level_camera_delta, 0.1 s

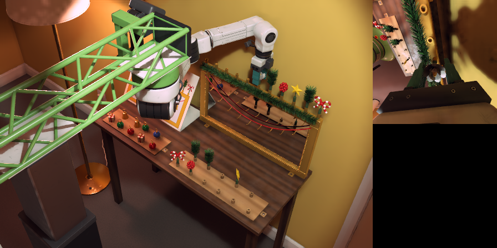R 312 1133 1487, 0 100 0, 66 0 75, 47. Base. Camera 1545, 0 69 73, 100 0 0

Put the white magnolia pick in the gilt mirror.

R500500500500500500513 B500500500
